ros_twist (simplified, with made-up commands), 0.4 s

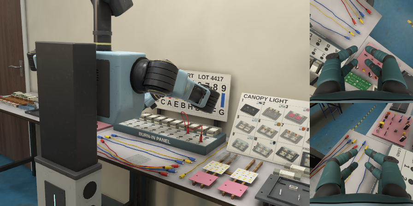R 384 145 159, -40 68 -61, 86 50 -1, 15, tips 19 -16 131, 19 16 131, -19 16 131, -19 -16 131. L 363 350 234, -17 -12 -98, -57 82 0, 16, tips 19 16 131, 19 -16 131, -19 -16 131, -19 16 131. Base. Camera -658 -723 504, 80 56 -22, 58 -82 3

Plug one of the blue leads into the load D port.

right_twist: {linear: {x: 0.000, y: 0.032, z: -0.032}, angular: {x: 0.17, y: 0.04, z: -0.22}}
right_gripper: {position: 0.015}
right_thumb: {thumb_x: 0.000, thumb_y: 0.000, thumb_z: 0.000}
right_index: {index_x: 0.000, index_y: 0.000, index_z: 0.000}
right_middle: {middle_x: 0.000, middle_y: 0.000, middle_z: 0.000}
right_ring: {ring_x: 0.000, ring_y: 0.000, ring_z: 0.000}
left_twist: {linear: {x: 0.000, y: 0.000, z: 0.001}, angular: {x: 0.00, y: 0.00, z: 0.00}}
left_gripper: {position: 0.016}
left_thumb: {thumb_x: 0.000, thumb_y: 0.000, thumb_z: 0.000}
left_index: {index_x: 0.000, index_y: 0.000, index_z: 0.000}
left_middle: {middle_x: 0.000, middle_y: 0.000, middle_z: 0.000}
left_ring: {ring_x: 0.000, ring_y: 0.000, ring_z: 0.000}
cmd_vel: {linear: {x: 0.000, y: 0.000}, angular: {z: 0.000}}
